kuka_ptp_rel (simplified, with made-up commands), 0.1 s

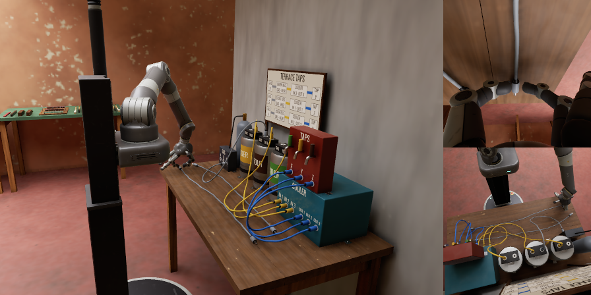R joints -66 64 -17 87 -116 -37 22, 390 545 27, -7 23 -97, -100 1 8, 19, tips 0 -22 158, 30 125 157, 0 20 160, -30 125 156. Torso joints 848. Base. Camera -150 -1258 696, 40 87 -28, 91 -41 2

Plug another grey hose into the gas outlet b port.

PTP_REL {A1 0.19, A2 0.67, A3 0.24, A4 -0.36, A5 0.23, A6 0.38, A7 -0.47}
GRIP(18.8)
